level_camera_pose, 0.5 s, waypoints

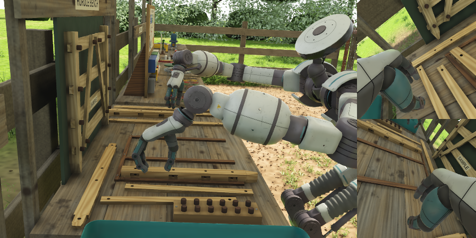R 5 444 1747, 0 100 -1, -42 0 -91, 51, tips 22 23 153, 30 93 155, 6 95 154. L -46 453 994, 0 100 0, 100 0 2, 49, tips 21 -24 153, 30 -92 155, 6 -94 154. Base. Camera 588, 1 29 96, 100 -5 0
R501611687500600499458500409051t500500500i500500500m500500500 L489613498500600500600500502049t500500500i500500500m500500500 B500500500

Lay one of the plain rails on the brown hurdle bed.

R490634711500600500502500400053t500498500i500502500m500499500 L489613498500600500600500502052t500502500i500499500m500500501
